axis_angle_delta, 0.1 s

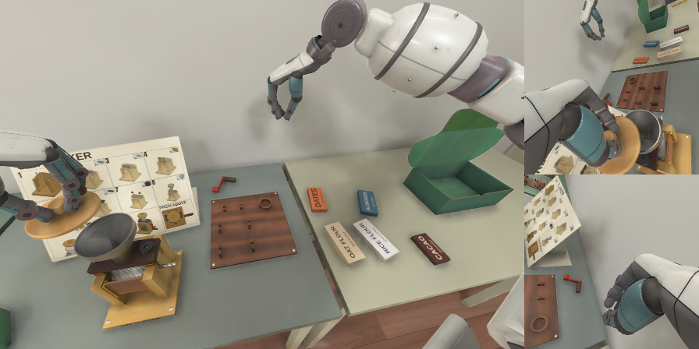R 667 -386 314, 2 -2 -100, 87 50 0, 4, tips 21 46 153, 30 70 154, 6 71 155. L 576 149 304, 0 1 -100, -35 94 1, 14, tips 21 -38 153, 30 -70 154, 5 -76 154. Base. Head -30 41. Camera 210 -43 566, 65 -38 -66, -51 -86 0

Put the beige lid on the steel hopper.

right position: 0.0 0.0 0.0; gripper: 0.4; thumb: 0.0 -0.1 0.0; index: 0.0 -0.1 0.0; middle: 0.0 0.1 0.0
left position: -2.7 -2.8 -1.0; rotation: -0.35 0.26 -0.90 0.9; gripper: 0.0; thumb: 0.1 -1.5 -0.4; index: 0.0 0.9 -0.3; middle: 0.1 0.6 -0.2
base: 0.0 0.0 0.0
